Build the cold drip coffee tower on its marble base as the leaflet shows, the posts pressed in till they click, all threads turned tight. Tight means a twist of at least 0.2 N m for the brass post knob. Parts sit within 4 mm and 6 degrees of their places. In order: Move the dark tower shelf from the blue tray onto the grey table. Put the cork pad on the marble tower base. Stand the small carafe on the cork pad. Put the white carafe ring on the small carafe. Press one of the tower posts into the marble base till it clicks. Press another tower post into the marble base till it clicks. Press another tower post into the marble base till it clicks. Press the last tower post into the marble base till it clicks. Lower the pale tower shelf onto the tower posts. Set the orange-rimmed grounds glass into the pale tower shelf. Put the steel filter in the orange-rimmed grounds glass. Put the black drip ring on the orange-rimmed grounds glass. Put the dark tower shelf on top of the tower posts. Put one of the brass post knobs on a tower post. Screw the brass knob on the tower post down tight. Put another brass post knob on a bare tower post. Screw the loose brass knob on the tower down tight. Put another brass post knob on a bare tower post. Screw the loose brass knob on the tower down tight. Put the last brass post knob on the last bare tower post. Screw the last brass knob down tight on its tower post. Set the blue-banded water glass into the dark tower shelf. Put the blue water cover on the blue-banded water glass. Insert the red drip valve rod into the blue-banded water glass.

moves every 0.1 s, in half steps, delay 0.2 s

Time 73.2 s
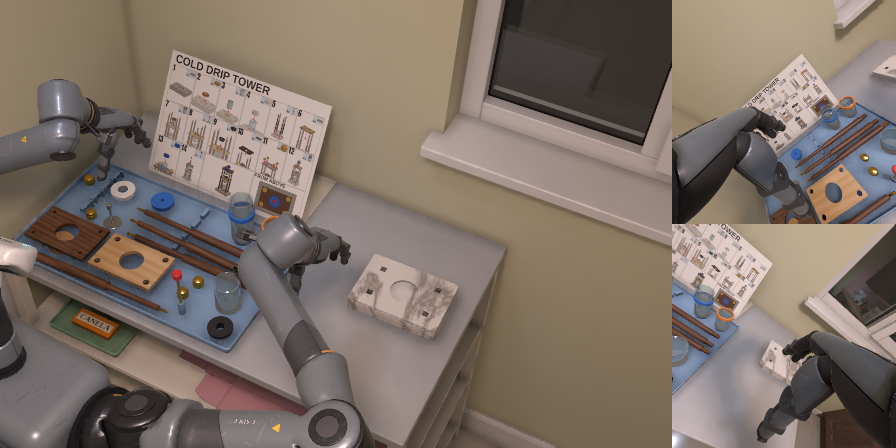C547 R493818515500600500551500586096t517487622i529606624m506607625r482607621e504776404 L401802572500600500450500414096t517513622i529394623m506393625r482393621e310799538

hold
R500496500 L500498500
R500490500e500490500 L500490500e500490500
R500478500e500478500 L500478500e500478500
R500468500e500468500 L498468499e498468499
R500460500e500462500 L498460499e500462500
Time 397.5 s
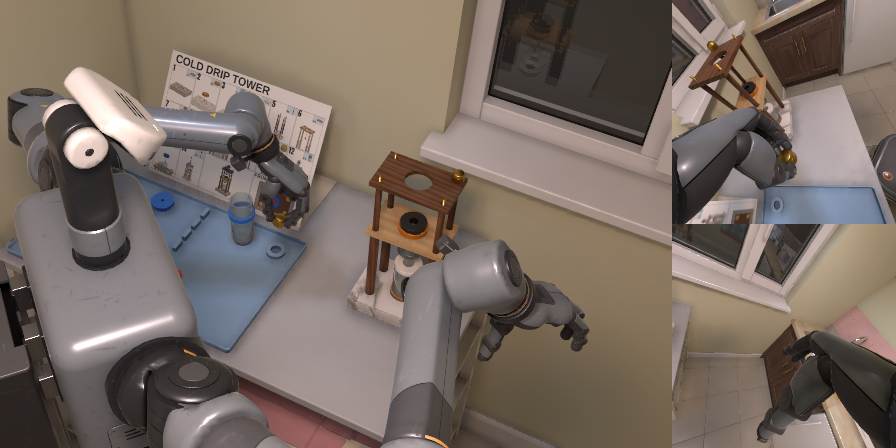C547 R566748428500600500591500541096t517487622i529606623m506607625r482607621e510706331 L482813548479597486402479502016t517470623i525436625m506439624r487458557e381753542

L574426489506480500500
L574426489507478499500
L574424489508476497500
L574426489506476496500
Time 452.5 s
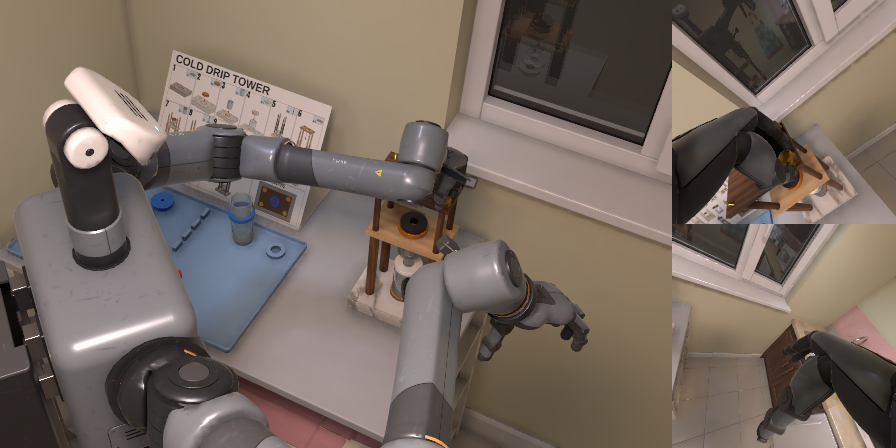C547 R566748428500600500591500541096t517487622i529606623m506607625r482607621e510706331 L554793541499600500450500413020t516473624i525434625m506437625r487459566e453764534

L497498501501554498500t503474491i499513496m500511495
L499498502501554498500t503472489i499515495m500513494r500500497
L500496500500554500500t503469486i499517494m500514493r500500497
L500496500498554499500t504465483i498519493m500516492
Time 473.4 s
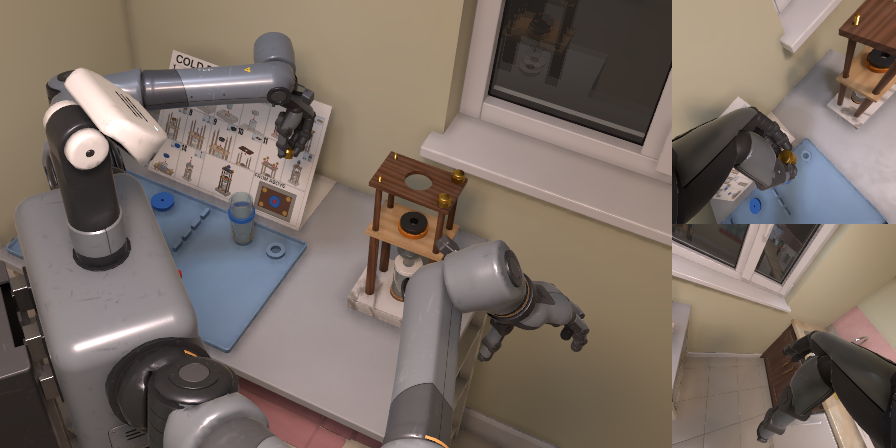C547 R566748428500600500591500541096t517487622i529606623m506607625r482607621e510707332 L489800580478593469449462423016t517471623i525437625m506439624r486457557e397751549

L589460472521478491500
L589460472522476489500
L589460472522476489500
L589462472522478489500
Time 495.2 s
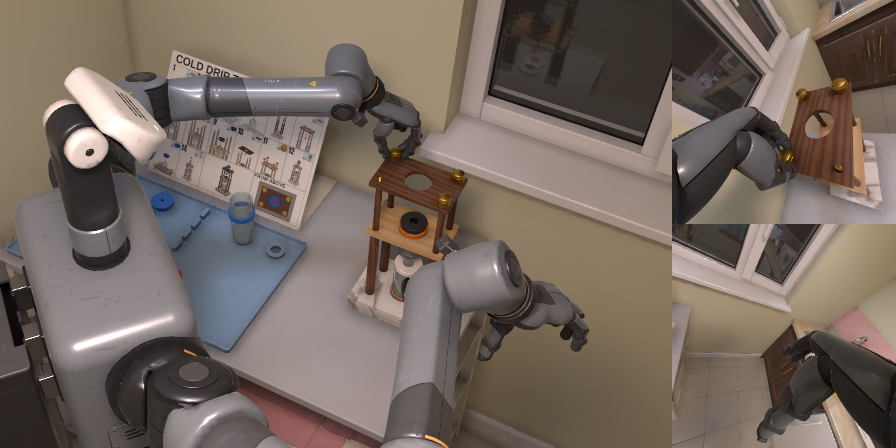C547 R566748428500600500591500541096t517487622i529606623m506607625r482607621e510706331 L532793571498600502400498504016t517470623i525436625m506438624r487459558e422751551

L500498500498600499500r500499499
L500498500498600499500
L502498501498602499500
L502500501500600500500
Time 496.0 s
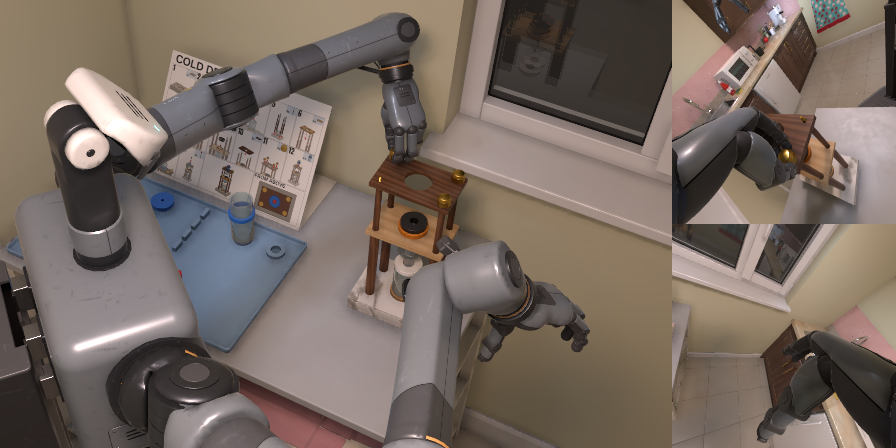C547 R566748428500600500591500541096t517487622i529606623m506607625r482607621e510706331 L533793571501600501467499594016t517471623i525436625m506439624r487458557e459740541

Lt500491498r500499499
L497496501500494500500t500496499i500503499m500501499
L499496502499484502500t501500500i500499500m500501500r500501500
L498498504501458503500t500501500m500499500r500501501
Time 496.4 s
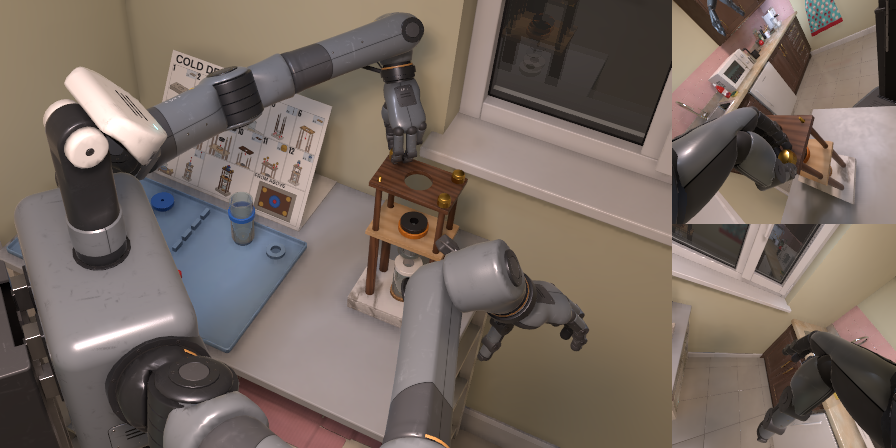C547 R566748428500600500591500541096t517487622i529606623m506607625r482607621e510706331 L533793571500600501465499594017t517471623i525436625m506438624r486457557e459740541

L497498503500434500500t500502500i500498500m500499500
L493498501501420498500t500502500i500498500m500497500
L494498500501410498500t500503500i500497500m500497500
L496500498499404497500t500501500m500497500e397514525
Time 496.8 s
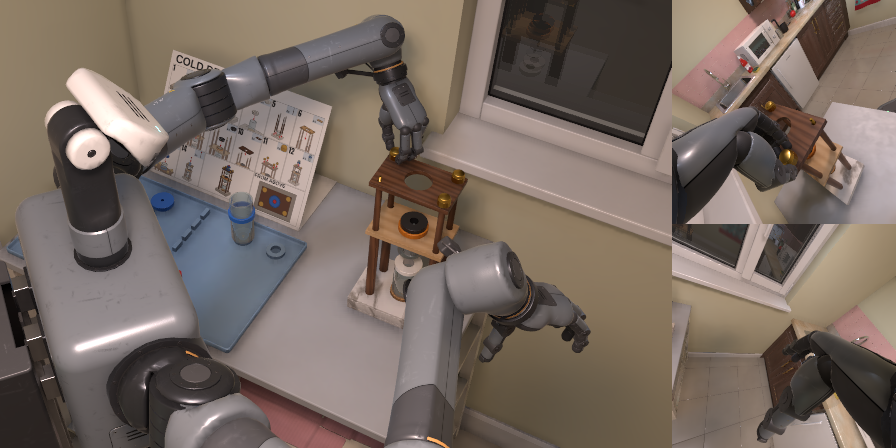C547 R566748428500600500591500541096t517487622i529606623m506607625r482607621e510706331 L532792572499600502429498570022t517473623i525433625m506436624r487458557e441748548

L501500498499402497500m500499499
L501500498501404498500
L501500498501404498500
L501502498501402498500m500499501r500500502
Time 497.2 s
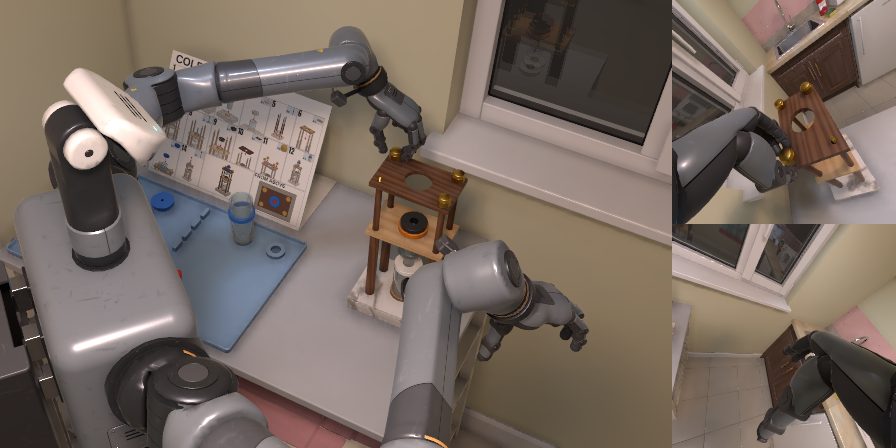C547 R566748428500600500591500541096t517487622i529606623m506607625r482607621e510706332 L532792572498600501400498497025t517474623i525431625m506434624r487458557e423749552

L501502498502404496500
L501502498501404498500t500501500m500498501r500501504
L503500499501402498500m500499500r500501505
L503500499503402499500m500499500r500501505
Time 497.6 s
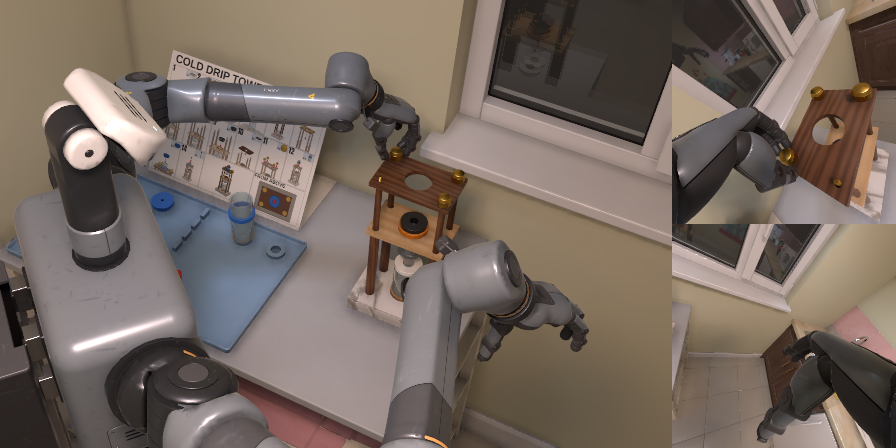C547 R566748428500600500591500541096t517487622i529606623m506607625r482607621e510706332 L532792571499600500421500438026t517474623i525431625m506432625r487458560e423754550

L503500499502404501500r500501505
L503500499501404503500
L502500501501404503500
L501500498502426501500
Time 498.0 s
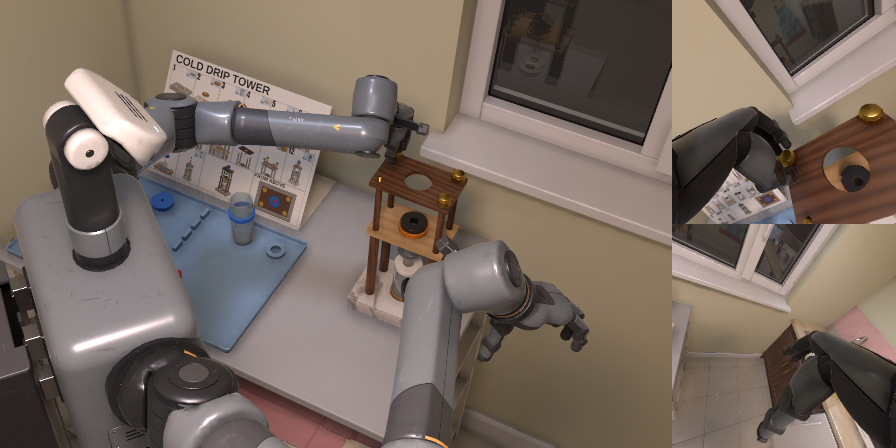C547 R566748428500600500591500541096t517487622i529606623m506607625r482607621e510706332 L532792571500600500483501402027t517475623i525431625m506432625r487460566e438760545

L499500497501464503500
hold
hold
L498500499500500500500
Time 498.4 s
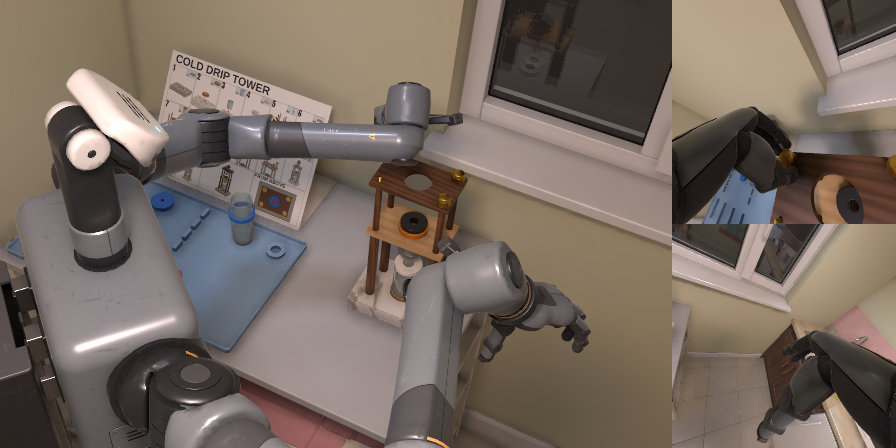C547 R566748428500600500591500541096t517487622i529606623m506607625r482607621e510706331 L533792571500600501517501401027t517475623i525431625m506432625r487460566e447761540

hold
hold
hold
Lt500498500i500504500m500503500
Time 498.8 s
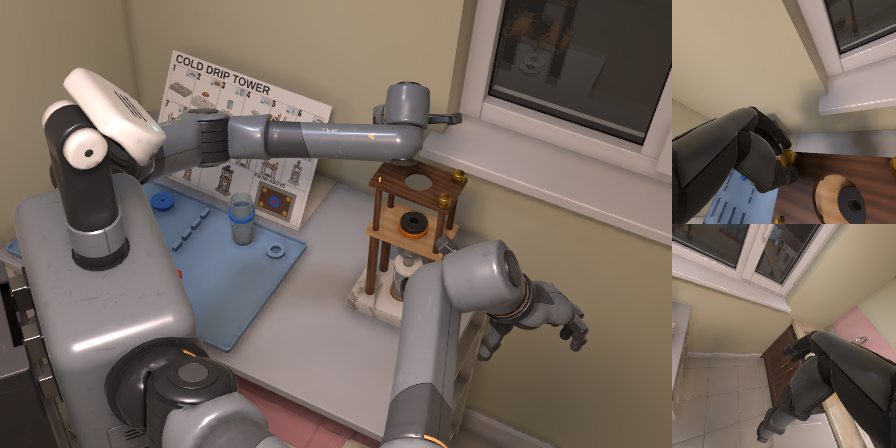C547 R566748428500600500591500541096t517487622i529606623m506607625r482607621e510706331 L532792571500600501517501401027t517475623i525431625m506432625r487460566e447761540

L500500500498502499500t500496500i499506500m500505500
L503502499498504499500t500496500i499506500m500505500
L503502499500506500500t500496500i499506500m500505500
L501500498500510500500t500501500i500501499m500505500
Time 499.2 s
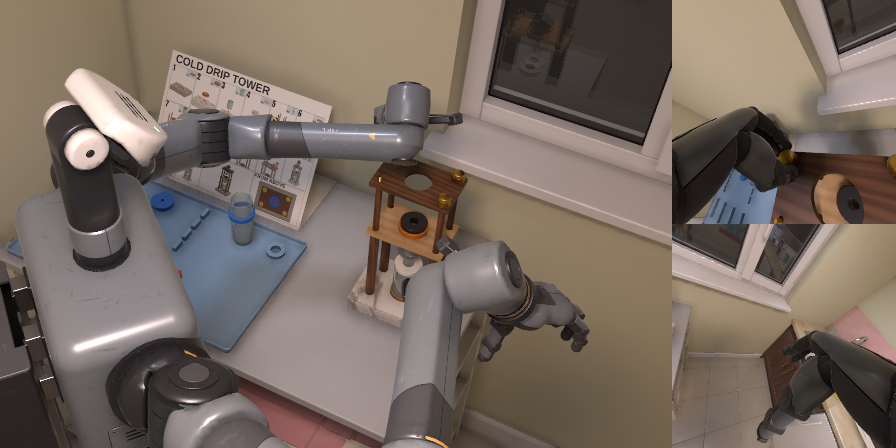C547 R566748428500600500591500541096t517487622i529606623m506607625r482607621e510706331 L533792571500600500515500401020t517473623i525435625m506436625r487460566e447761540

L500500500500522500500t500499500i500503499m500501500
L500500500500536500500t501495499i500505499m500502499r500500499
L498500499500562500500t501491498i499506499m500502498r500500497
L498500499498586499500
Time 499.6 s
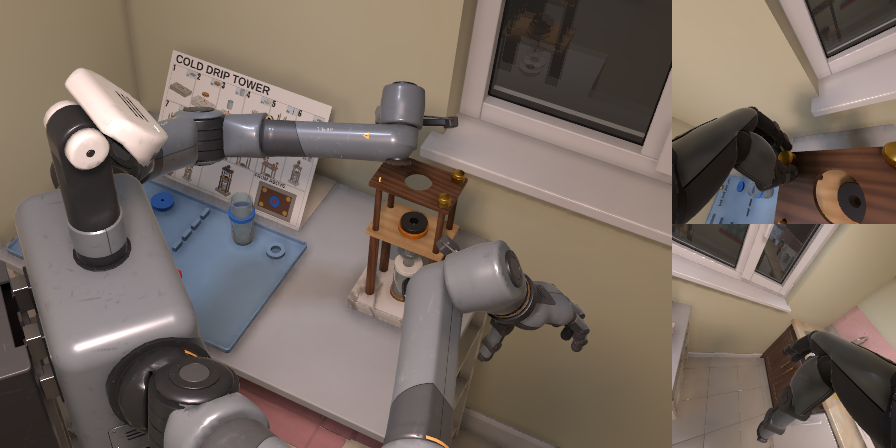C547 R566748428500600500591500541096t517487622i529606623m506607625r482607621e510706332 L533793571499600501499501400018t517472624i525437625m506438625r487460566e443761542

L498500499498596499500t500491498i499506498m500504498r500500497
L498498499500600500500t500490498i499507498r500500497
L498498499500602500500t500489497i499508498m500505498r500500497
L500500500498600499500r500500497
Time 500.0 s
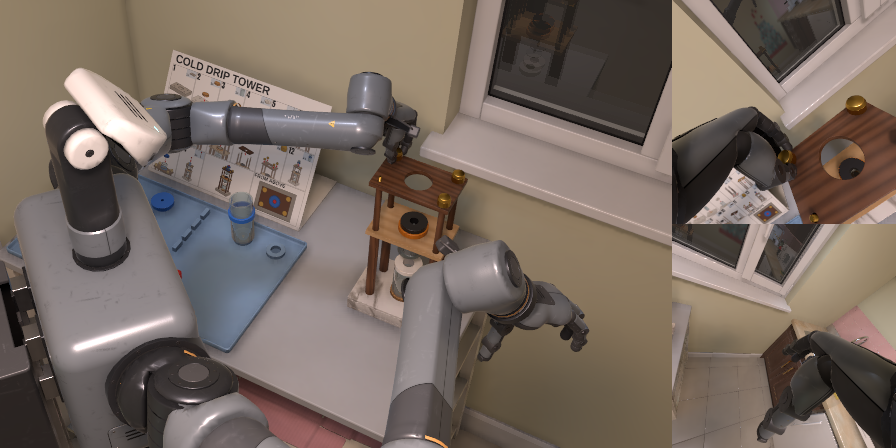C547 R566748428500600500591500541096t517487622i529606623m506607625r482607621e510706331 L533793571499600501435500424016t517471623i525437625m506438624r487460563e427758548

L499500502498600499500r500500497
L499498502498600499500t501489497
L499498502500600500500
L499498502500600500500r500499498
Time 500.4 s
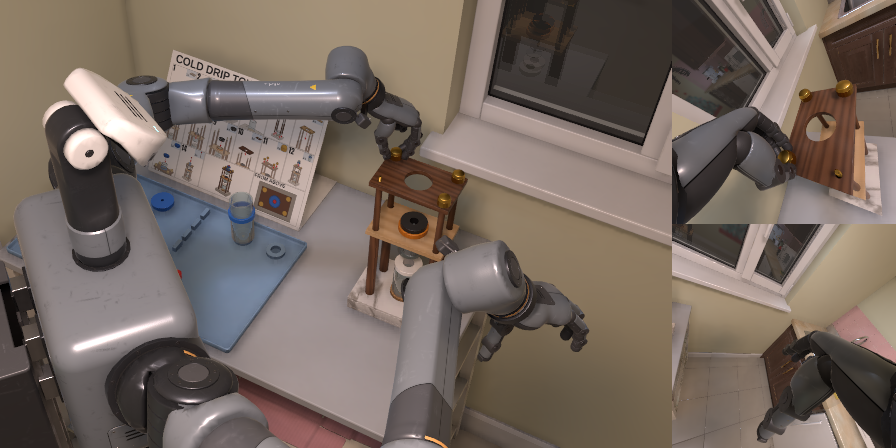C547 R566748428500600500591500541096t517487622i529606623m506607625r482607621e510706331 L533793571499600501401499490016t516471623i525438625m506438624r487460559e422752551

L501498503498600499500
L501498503498600499500
L501498503500600500500r500498499
L503500503499602502500
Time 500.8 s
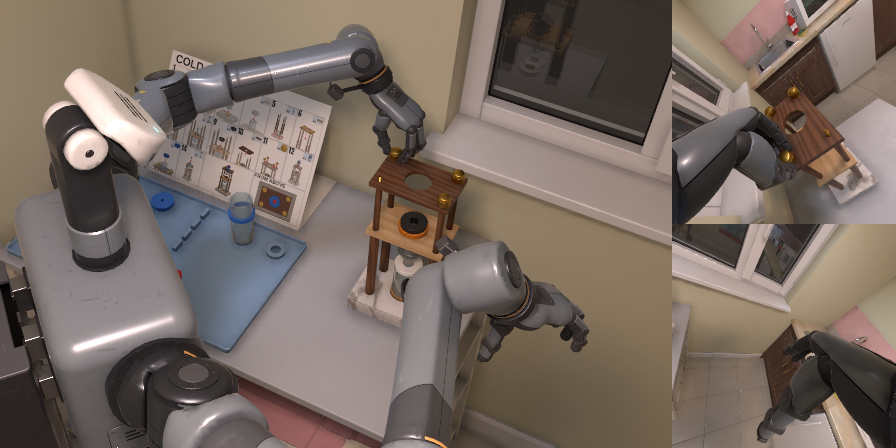C547 R566748428500600500591500541096t517487622i529606623m506607625r482607621e510706331 L533793571500600502426499567016t517470623i525437625m506439624r487459557e436749549

L504498502499586502500
L503498497499546502500
L501498498501514503500
hold
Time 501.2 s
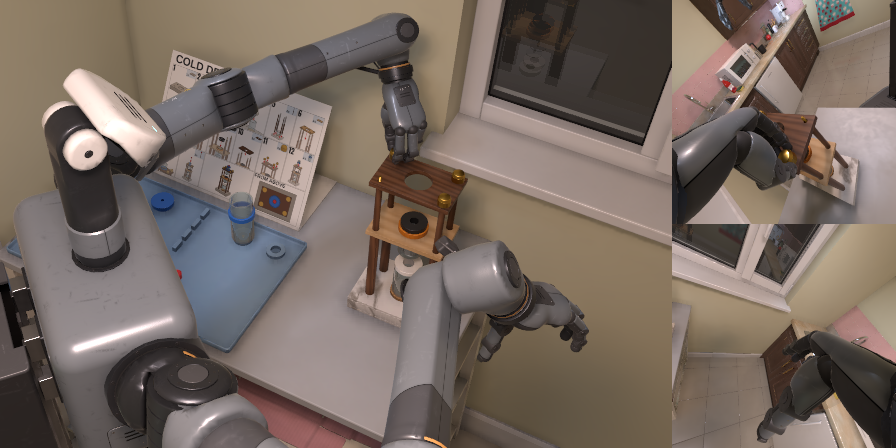C547 R566748428500600500591500541096t517487622i529606623m506607625r482607621e510706332 L533793571501600500466500594015t518471623i525437625m506439624r486457556e460740540

hold
L499496502499494502500t499494498i500505498m500502499
L501496503499484502500t500499500i500501500m500501500
L501496503502464501500t501501500i500499500m500499500
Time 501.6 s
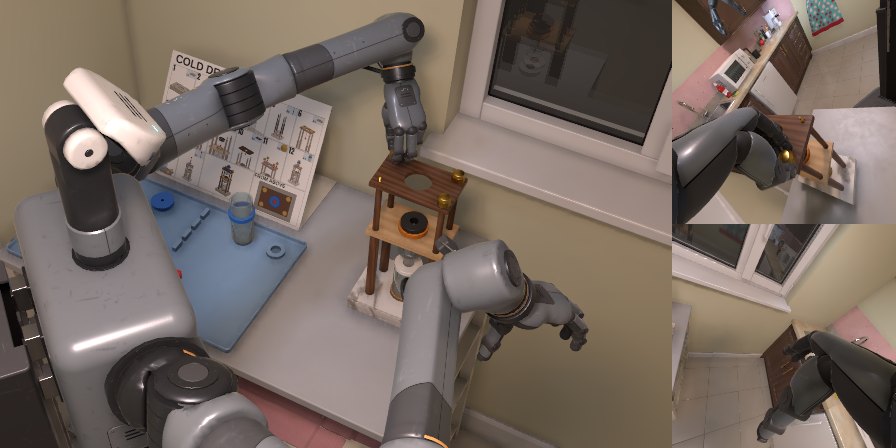C547 R566748428500600500591500541096t517487622i529606623m506607625r482607621e510706332 L532793571500600500465500594016t517470623i525437625m506438624r486457556e460740540

L499496502503442499500t501502500i500499500m500499500
L495498502500428500500t500502500i500499500m500498500
L496500500498416499500t500502500i500498500m500497500
L498500499499408497500t500503500i500497500m500496500e394516526
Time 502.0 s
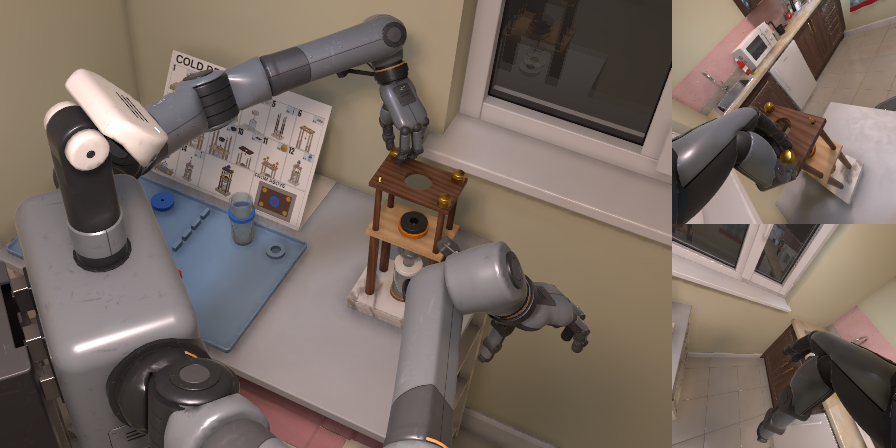C547 R566748428500600500591500541096t517487622i529606623m506607625r482607621e510706331 L533792572499600502432498573021t518473623i525434626m506437624r486457556e443748547

L497500497501402498500t500501500i500497499
L497500497500402500500
L500500496499404497500
L501500498499404497500i500498500m500499500r500501502
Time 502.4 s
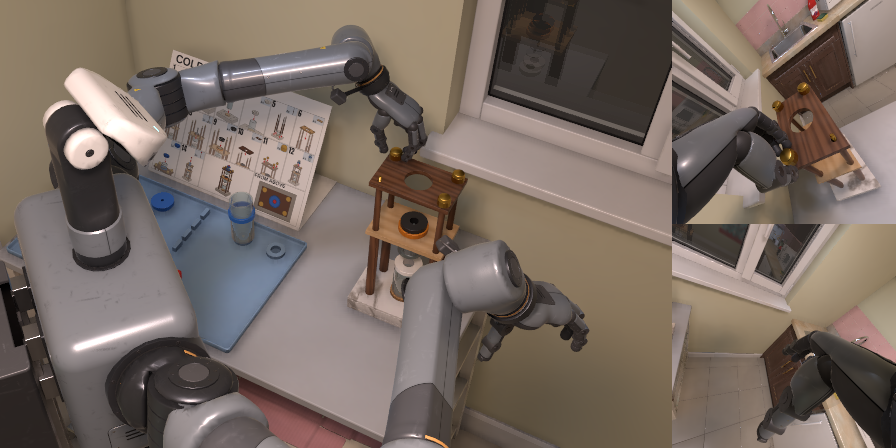C547 R566748428500600500591500541096t517487622i529606623m506607625r482607621e510706332 L532792572498600501400498502026t518475623i526431625m506433624r486457556e424749552

L501502498501404498500t499500500i500499500r500502506
L503502499501402498500i500501500m500499500r500502508
L503500499501402498500i500501500m500499500r500502506
L503500499503402499500r500500505
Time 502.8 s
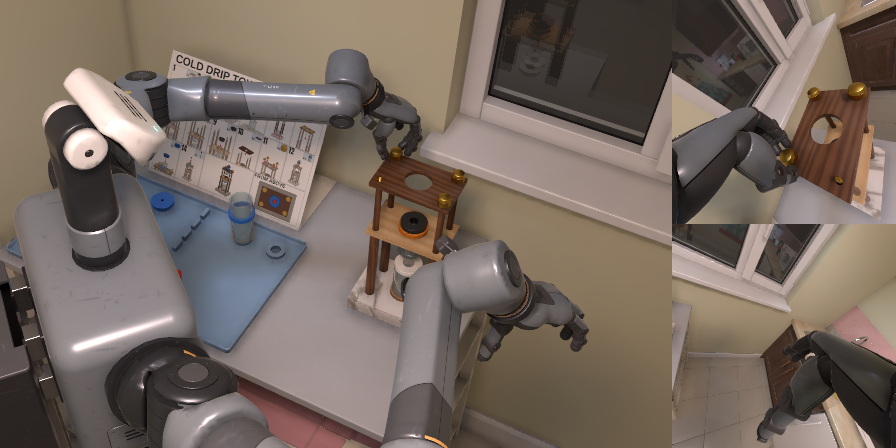C547 R566748428500600500591500541096t517487622i529606623m506607625r482607621e510706332 L532792571499600500418499443027t517475623i526430625m506432624r487459562e422753551

L501500498502402501500
L501500498500404500500r500500502
L503500499501402503500
L501502498501414503500
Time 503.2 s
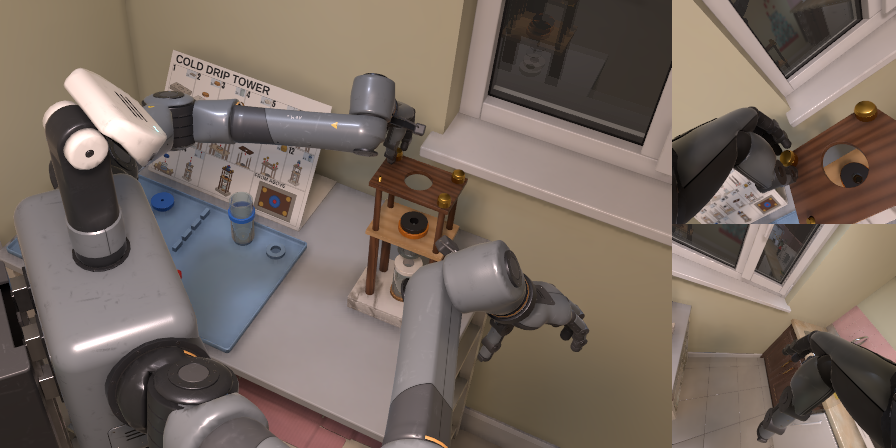C547 R566748428500600500591500541096t517487622i529606623m506607625r482607621e510706331 L533792571501600500486500401027t517475623i526431625m506431624r487460566e436759545

L501500498501452503500
L498500499501484503500
hold
hold
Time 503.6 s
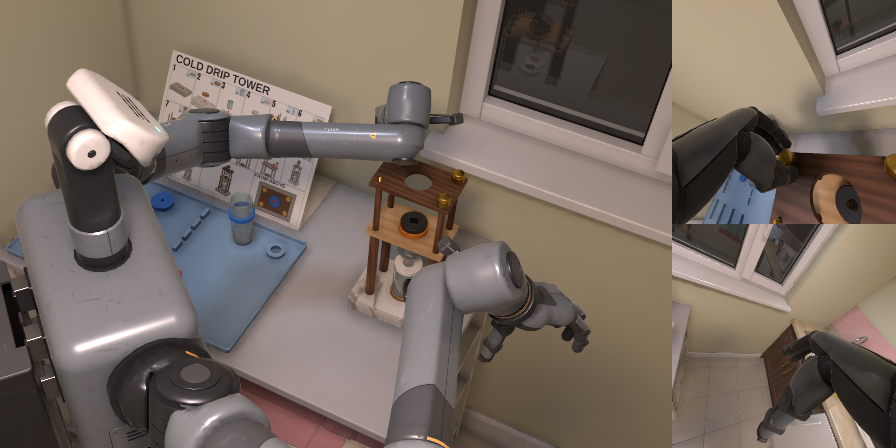C547 R566748428500600500591500541096t517487622i529606623m506607625r482607621e510706331 L533792571499600501517501401027t517475623i526431625m506431624r487460567e448761540

hold
Lt500499500i500502500m500501500
L503502499500502500500t500495500i499506500m500505500
L501504498500504500500
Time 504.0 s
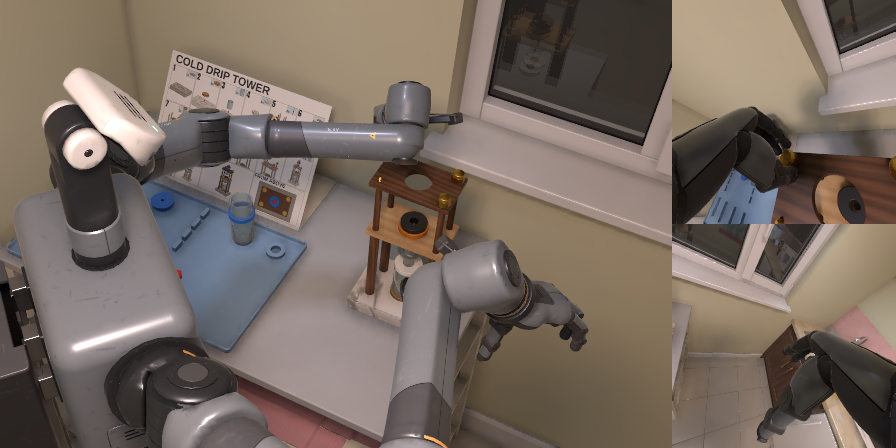C547 R566748428500600500591500541096t517487622i529606623m506607625r482607621e510706331 L533792571499600501517501401027t517475623i526431625m506432624r487460567e448761540

L499502497501506498500t500496500i499506500m500505500
L498500499499508497500t500502500i500504500m500505500
L497500501498516499500t500498499i500503499m500501499
L500500500500530500500t500493498i500505498m500502499r500500498
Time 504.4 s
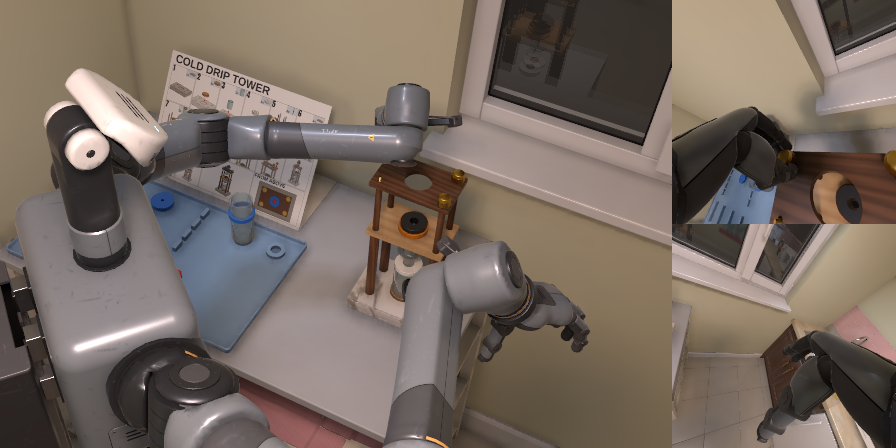C547 R566748428500600500591500541096t517487622i529606623m506607625r482607621e510706331 L533793571500600500511500401019t517473624i525436626m506437625r487460567e446761540

L500500500500554500500t501487497i500506498m500502498r500500497
L498500499500580500500t501487497m500503499
L497498501500596500500m500504499r500500497
L497498501500600500500t501489497i499507498r500500497
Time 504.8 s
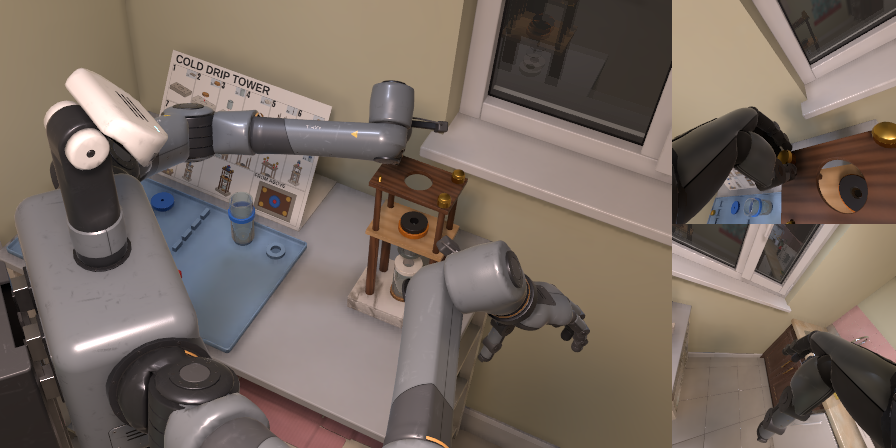C547 R566748428500600501591500541096t517487622i529606623m506607625r482607621e510706331 L533793571500600500473500404017t517471623i525437625m506437624r487460564e436761545

L499500502500600500500
L499500502500600500500r500500497
L499500502500600500500
L499500502498600499500
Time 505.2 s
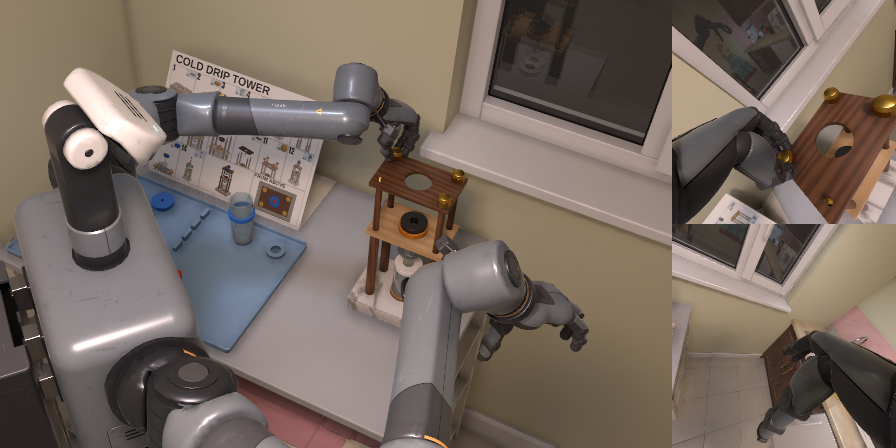C547 R566748428500600500591500541096t517487622i529606623m506607625r482607621e510706331 L533793571499600501414499449017t517470623i525437625m506437624r487460561e423755550

L499500502498600499500r500499498
L499500502498600499500
L501500503500600500500
L501500503500600500500r500499498
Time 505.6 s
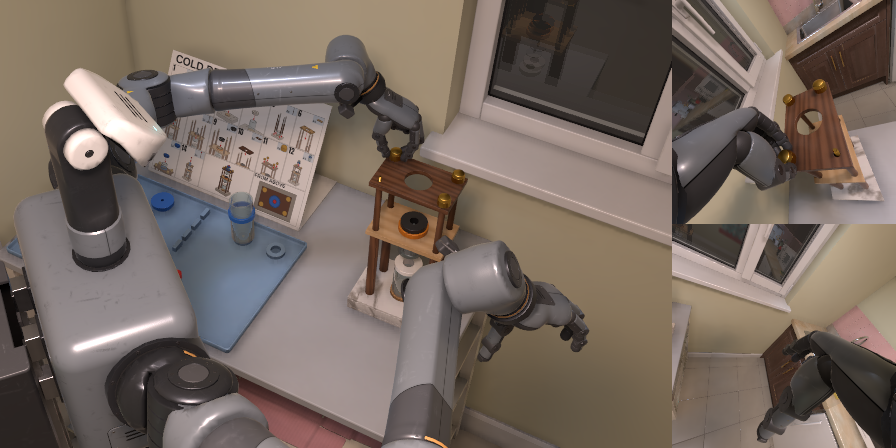C547 R566748428500600500591500541096t517487622i529606623m506607625r482607621e510706331 L532793571499600502402499521016t517470623i525436625m506437624r487459558e425750551

L502498501500602500500
L504500502500600500500
L504500502497594501500
L503498499499560502500
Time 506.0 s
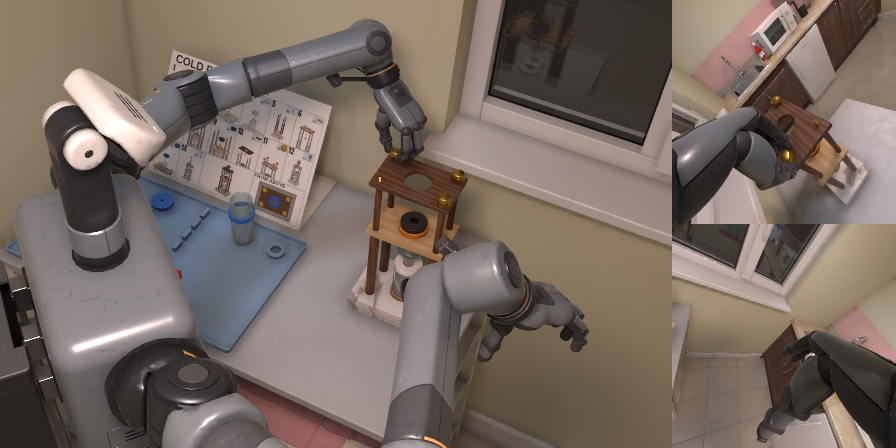C547 R566748428500600500591500541096t517487622i529606623m506607625r482607621e510706331 L532793572501600502443499582016t518470623i525436625m506438624r487458557e447746546

L502498496
hold
hold
L498496499499494502500t499492498i500506498m500502499r500499500
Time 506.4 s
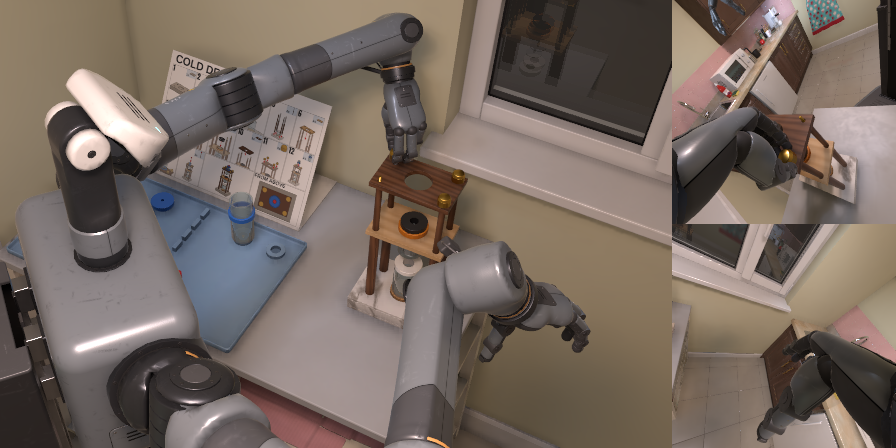C547 R566748428500600500591500541096t517487622i529606623m506607625r482607621e510706332 L533793571501600501466499594016t518470623i525436625m506438624r487458556e459741541

L500496500498486504500t500497500i500502500m500501500
L499496502498464504500t501501500i500499500m500500499r500501500
L497496501499442502500t501501500i500498500m500499500r500501500
L496498500500430500500t501501500i500498500m500498500
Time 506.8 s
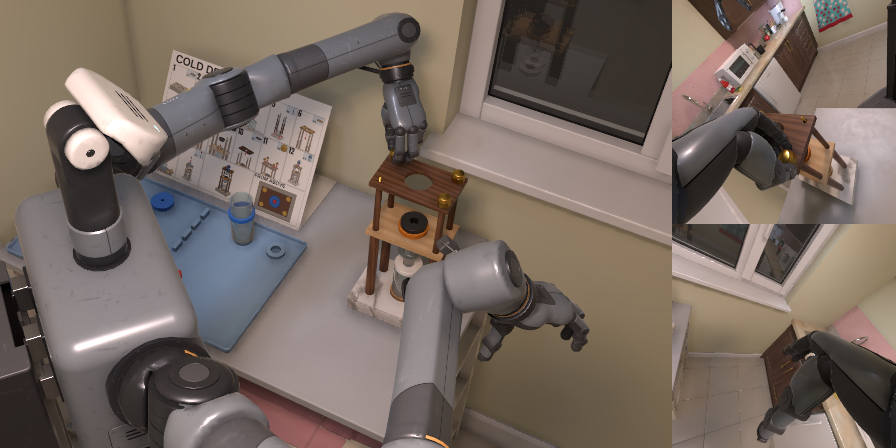C547 R566748428500600501591500541096t517487622i529606623m506607625r482607621e510706331 L533793572499600501448499585019t517472624i525435625m506437624r487458556e454743544

L496498500501418498500t501502500i500498500m500497500
L496500498501406498500t500503500i500497500m500496500e390518526
L499500497500404500500t500501500
L500502496500404500500m500499500
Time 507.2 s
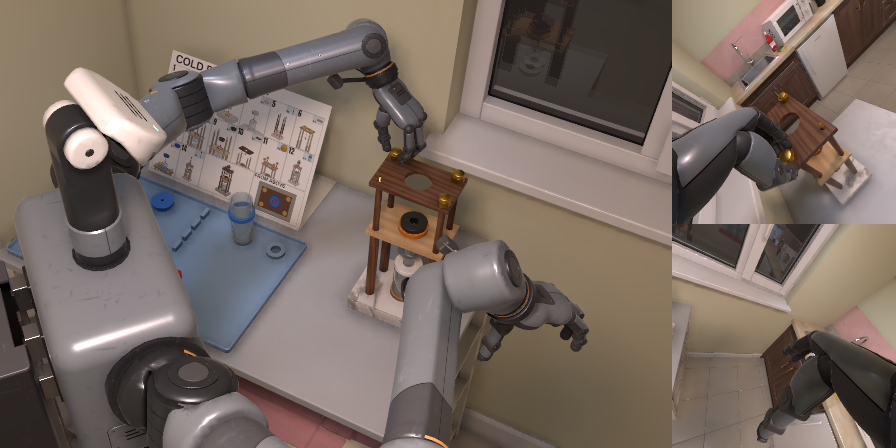C547 R566748428500600500591500541096t517487622i529606623m506607625r482607621e510706331 L532792572499600501411498546024t518474624i525432625m506434624r487458556e432750550

L501502498501404498500r500500501
L501502498501404498500t499500500m500499500r500501505
L501502498501404498500t499501500r500500506
L502502501501404498500r500500506
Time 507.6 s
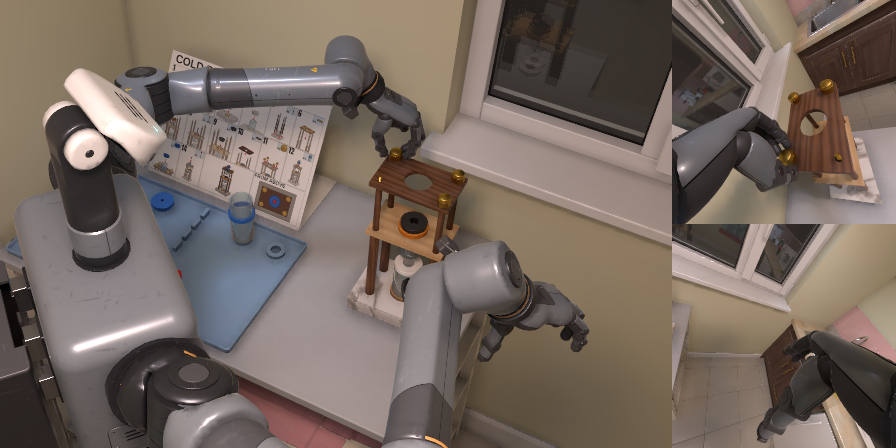C547 R566748428500600500591500541096t517487622i529606623m506607625r482607621e510707332 L532792571498600500403499475025t518474624i526431625m506433624r487459558e421750552

L502500501502402501500m500499500r500501505
L503500499502402501500r500501504
L502502501502404501500
L502502501501404503500
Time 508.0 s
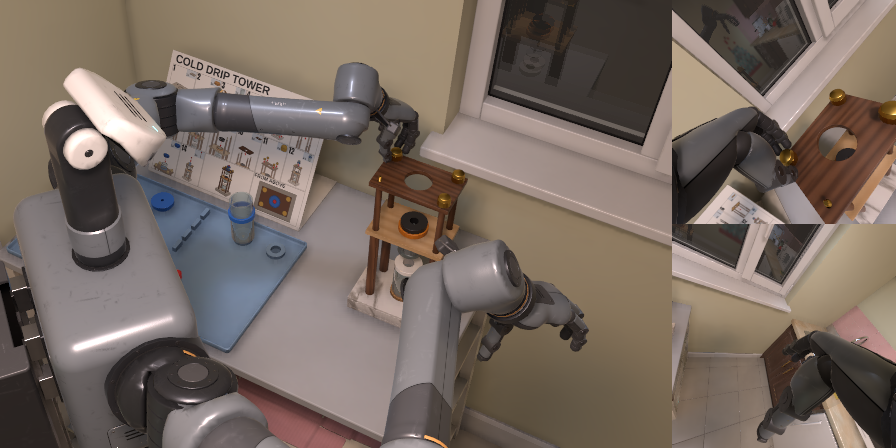C547 R566748428500600500591500541096t517487622i529606623m506607625r482607621e510707332 L532792571500600499444499417027t517475624i526431625m506431624r487460565e428757549

L502500501501402503500r500500501
L501500498503414503500
L501500498503452503500
L498500499501486503500
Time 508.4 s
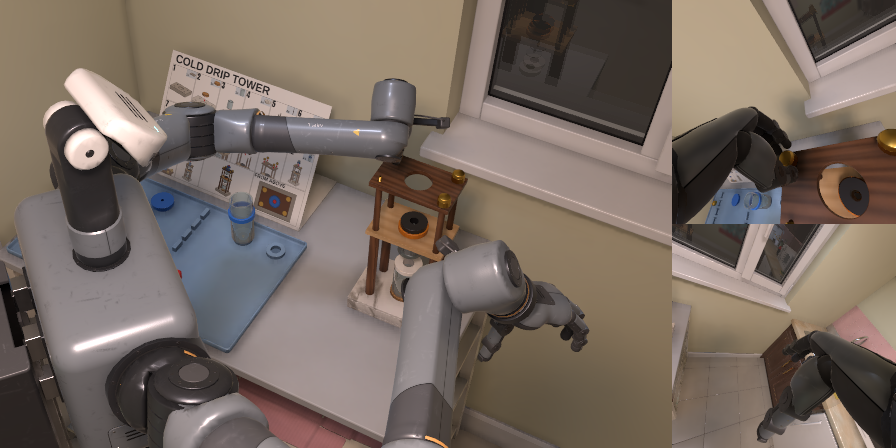C547 R566748428500600500591500541096t517487622i529606623m506607625r482607621e510707331 L533792571501600500510500401027t517475624i526431625m506431624r487460567e445761541

hold
hold
hold
Lt500499500i500503499m500501500
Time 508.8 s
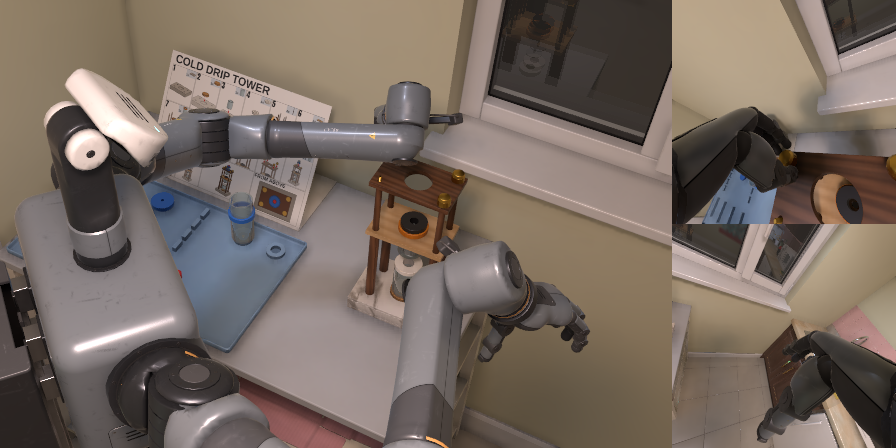C547 R566748428500600500591500541096t517487622i529606623m506607625r482607621e510707331 L532792571500600500517500401027t517475624i526431625m506431624r487460567e447761540

L503500497t500495500i499507499m500505500
L503502497500502500500
L500502500500506500500t500496500m500505500
L497500501500508500500t500501500i500499500m500505500
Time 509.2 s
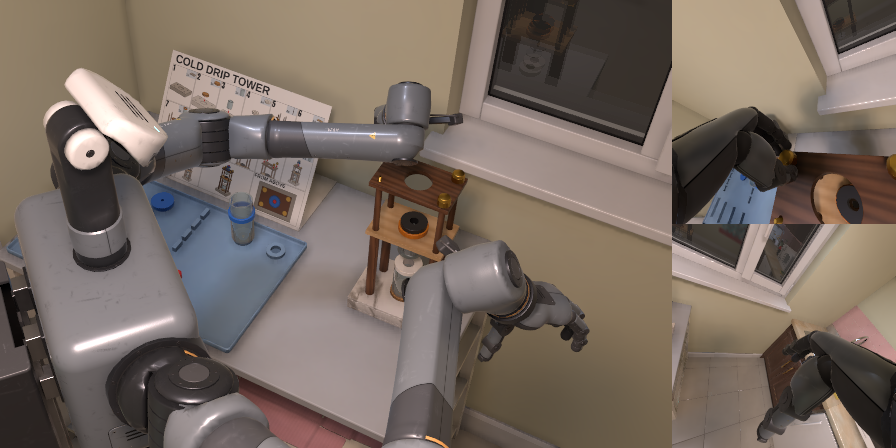C547 R566748428500600500591500541096t517487622i529606623m506607625r482607621e510707332 L533792571500600500516500401020t517472624i525435625m506435624r487460567e448761540

L498500499500518500500t500498500i500501500m500501500
L498500499500530500500t500492498i500504499m500501499r500500498
L498500499500554500500t500489497i500506498m500501498r500500497
L499500502500580500500t500492498i500505499m500502499
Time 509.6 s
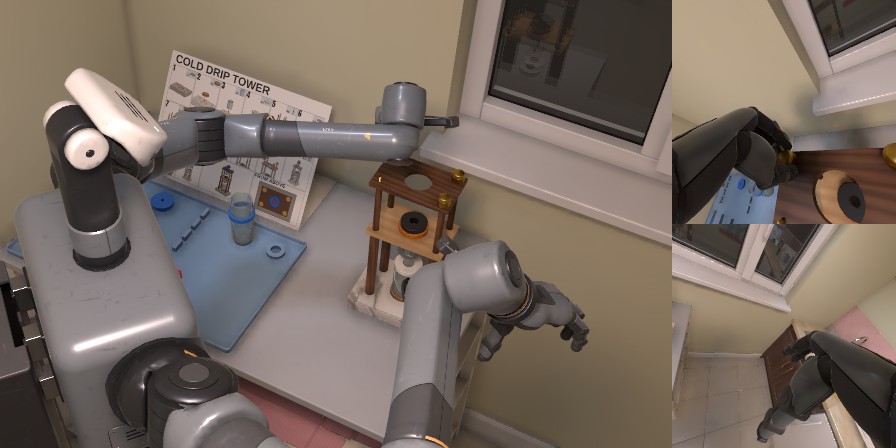C547 R566748428500600500591500541096t517487622i529606623m506607625r482607621e510707331 L533793571499600500497500400018t517471624i525436625m506437624r487460566e444761542

L497498501498596499500t500492498i500506499m500504499r500500497
L497498501498600499500t501490498r500500497
L499498502500600500500t501489497i499507498m500505498
L499498502500600500500r500500497
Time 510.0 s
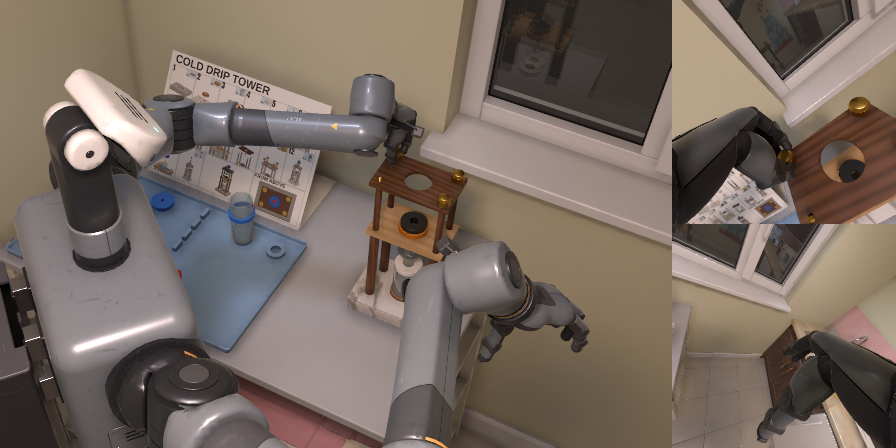C547 R566748428500600500591500541096t517487622i529606623m506607625r482607621e510707331 L533793571499600500432499427016t517470624i525436625m506437624r487460562e428758548

L500500500500600500500
L499498502500600500500m500504499r500500497
L499498502498600499500
L499498502498600499500
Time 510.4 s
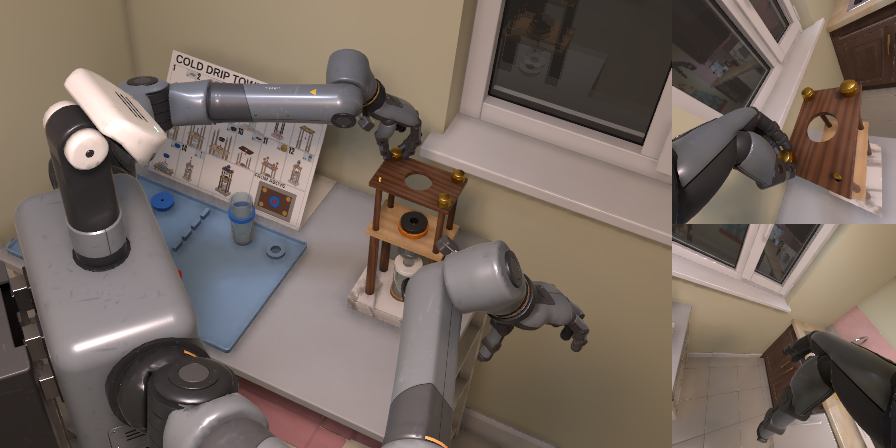C547 R566748428500600500591500541096t517487622i529606623m506607625r482607621e510707331 L532793571498600502401498484016t517470623i525436625m506437624r487460559e422752551

L501498503498600499500r500499499
L502498501498600499500
L502498501498600499500
L504498502499602502500t500489497r500499499
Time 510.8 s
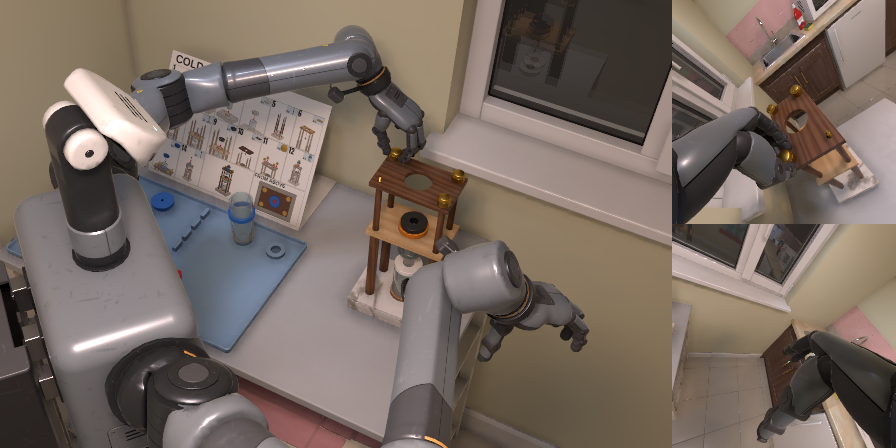C547 R566748428500600500591500541096t517487622i529606623m506607625r482607621e510707331 L532793571500600502417499555016t518470623i525436625m506437624r487459558e434749550

L504498500499596502500
L503496497499558502500
L502496496500522500500
hold
